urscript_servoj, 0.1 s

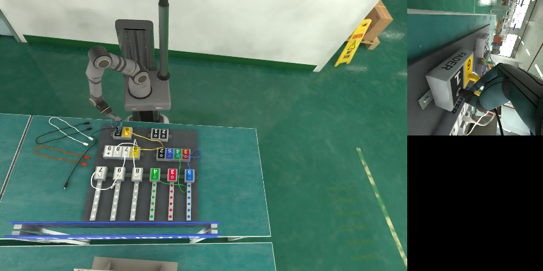R joints 63 35 -3 134 -110 -65 -51, 311 -148 61, 76 -5 -64, 10 99 4, 1, tips 12 30 103, 13 48 106, 6 38 53. Torso joints 584. Base. Camera 1035 86 1366, -44 20 -88, 14 98 15
servoj([1.1074, 0.6159, -0.0512, 2.3456, -1.9253, -1.1399, -0.8889])
rq_move(253)
set_thumb([0.012, 0.030, 0.103])
set_index([0.013, 0.048, 0.106])
set_middle([0.006, 0.038, 0.053])
set_torso([0.584])
set_base([0.000, 0.000, 0.0000])

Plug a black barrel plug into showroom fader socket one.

servoj([1.0914, 0.6843, -0.0399, 2.2121, -2.0937, -1.1797, -0.8369])
rq_move(255)
set_thumb([0.018, 0.060, 0.087])
set_index([0.020, 0.016, 0.086])
set_base([0.000, 0.000, -0.0001])
